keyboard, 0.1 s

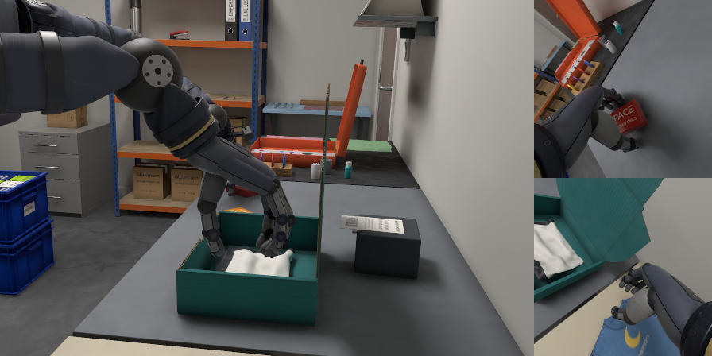R -25 225 578, 0 100 0, 95 0 30, 40, tips 15 19 124, 21 74 126, 4 75 125, -12 75 121, -27 77 109. L -54 370 1360, 0 100 0, -63 0 -78, 78, tips 15 0 124, 21 -93 126, 4 -93 125, -12 -94 121, -28 -95 107. Base. Camera 386, 1 24 97, 100 -3 0

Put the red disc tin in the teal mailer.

R> x1 L> x1 thumb 0 -2 0 index -1 1 -1 middle 0 2 0 ring 0 3 0 little 1 4 1
